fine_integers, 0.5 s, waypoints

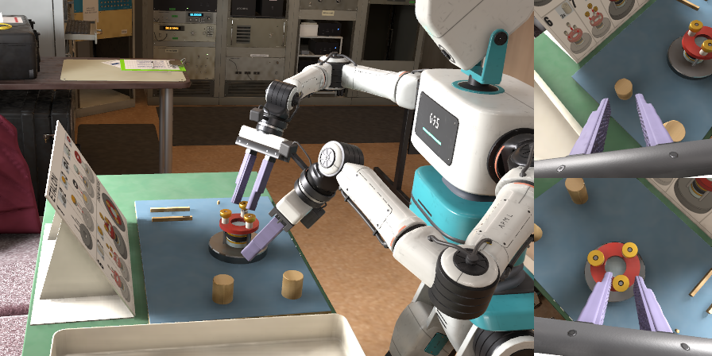R 498 -173 118, 32 29 -90, 67 -74 0, 35. L 509 105 151, 47 -33 -82, -57 -82 0, 41. Base. Camera 690 1236 766, -16 -91 -38, -99 14 7
49826,-17286,11817,-27219,-10566,-6178,3499,50864,10460,15117,27030,-8404,8583,4096,0,0,0

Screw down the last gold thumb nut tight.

49967,-17157,11714,-20398,-21608,-2409,3498,50867,10468,15102,27031,-8403,8576,4096,9,5,1
